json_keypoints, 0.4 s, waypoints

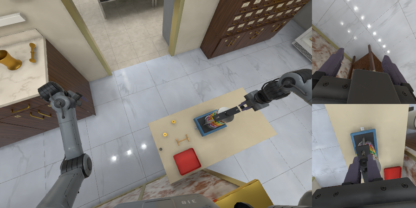R 399 -551 345, 0 0 -100, -96 -27 0, 19. L 508 431 332, 0 0 -100, 81 -58 0, 94. Base. Camera 216 -6 1010, 36 -4 -93, -11 -99 0
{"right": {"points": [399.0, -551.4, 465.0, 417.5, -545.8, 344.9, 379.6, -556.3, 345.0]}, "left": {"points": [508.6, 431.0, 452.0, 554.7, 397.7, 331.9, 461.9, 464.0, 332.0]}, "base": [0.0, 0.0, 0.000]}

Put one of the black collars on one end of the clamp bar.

{"right": {"points": [399.3, -551.4, 461.8, 408.9, -548.4, 341.8, 389.2, -553.8, 341.8]}, "left": {"points": [508.7, 430.9, 451.8, 554.7, 397.6, 331.8, 461.9, 463.8, 331.9]}, "base": [0.0, -0.1, 0.000]}
